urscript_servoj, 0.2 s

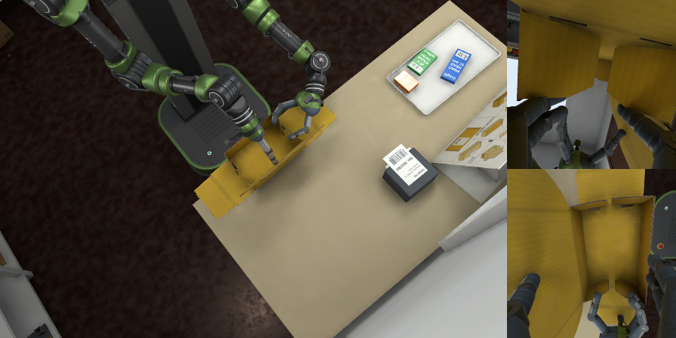R joints -27 8 105 -20 -68 -155, 559 -29 992, 16 0 -99, -99 -3 -16, 126, tips 0 -72 146, 12 73 147, -12 73 147. L joints 12 4 64 -88 56 -20, 527 82 901, 7 -99 -14, 99 8 -10, 58, tips 0 39 145, 12 -37 147, -12 -35 147. Torso joints 728. Base. Camera 1072 -209 2334, -33 8 -94, 61 78 -14
servoj([-0.4669, 0.1428, 1.8245, -0.3516, -1.1862, -2.7109]) # right
rq_move(0) # right
set_thumb([0.000, -0.072, 0.146]) # right
set_index([0.012, 0.073, 0.147]) # right
set_middle([-0.012, 0.073, 0.147]) # right
servoj([0.2050, 0.0761, 1.1197, -1.5296, 0.9786, -0.3451]) # left
rq_move(137) # left
set_thumb([0.000, 0.039, 0.145]) # left
set_index([0.012, -0.037, 0.147]) # left
set_middle([-0.012, -0.035, 0.147]) # left
set_torso([0.728])
set_base([0.000, 0.000, 0.0000])

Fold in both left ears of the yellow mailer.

servoj([-0.4482, 0.1880, 1.7652, -0.3413, -1.1645, -2.7217]) # right
set_thumb([0.000, -0.076, 0.145]) # right
set_index([0.012, 0.074, 0.147]) # right
set_middle([-0.012, 0.072, 0.147]) # right
servoj([0.2030, 0.0844, 1.0732, -1.5091, 0.9780, -0.3828]) # left
rq_move(147) # left
set_thumb([0.000, 0.034, 0.145]) # left
set_index([0.012, -0.033, 0.147]) # left
set_middle([-0.012, -0.031, 0.147]) # left
set_torso([0.726])
set_base([0.000, 0.000, 0.0003])
